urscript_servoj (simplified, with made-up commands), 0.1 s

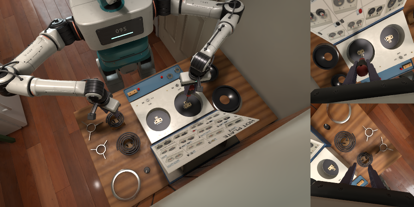R joints 109 44 -104 115 -78 84 -66, 400 -170 972, -1 0 -100, -71 -71 0, 45. L joints 98 53 -95 111 95 -90 -134, 429 237 960, 0 0 -100, -19 -98 0, 32. Torso joints 365. Base. Camera 752 -65 1809, -35 12 -93, 36 93 -1
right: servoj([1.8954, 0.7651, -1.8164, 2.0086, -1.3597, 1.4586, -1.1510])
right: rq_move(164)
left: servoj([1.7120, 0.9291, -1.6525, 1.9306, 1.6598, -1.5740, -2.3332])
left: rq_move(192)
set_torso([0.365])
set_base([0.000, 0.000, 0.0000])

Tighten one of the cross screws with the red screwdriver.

right: servoj([1.8954, 0.7651, -1.8161, 2.0078, -1.3587, 1.4591, -1.1519])
left: servoj([1.7108, 0.9286, -1.6508, 1.9287, 1.6610, -1.5752, -1.8459])
left: rq_move(210)
set_base([0.000, 0.000, 0.0001])
